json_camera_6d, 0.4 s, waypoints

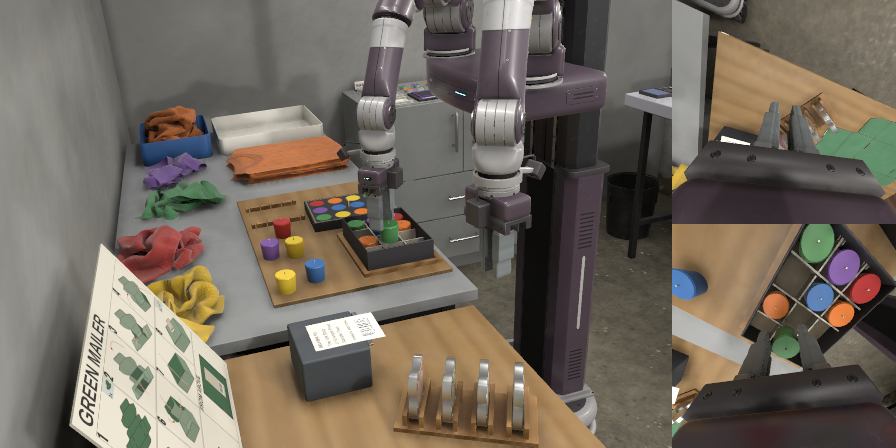R 95 -9 1330, 8 91 41, 50 -39 77, 39. L 246 63 989, 9 91 40, 45 32 -84, 16. Base. Camera 634, -8 -91 -40
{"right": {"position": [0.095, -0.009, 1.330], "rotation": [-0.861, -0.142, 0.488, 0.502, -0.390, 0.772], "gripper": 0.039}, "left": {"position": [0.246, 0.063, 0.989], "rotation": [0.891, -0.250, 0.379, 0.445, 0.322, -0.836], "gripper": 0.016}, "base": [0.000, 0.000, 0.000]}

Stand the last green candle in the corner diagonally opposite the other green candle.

{"right": {"position": [0.129, -0.024, 1.321], "rotation": [-0.861, -0.142, 0.489, 0.502, -0.392, 0.771], "gripper": 0.029}, "left": {"position": [0.246, 0.063, 0.989], "rotation": [0.891, -0.249, 0.379, 0.445, 0.322, -0.836], "gripper": 0.016}, "base": [0.000, 0.000, 0.000]}
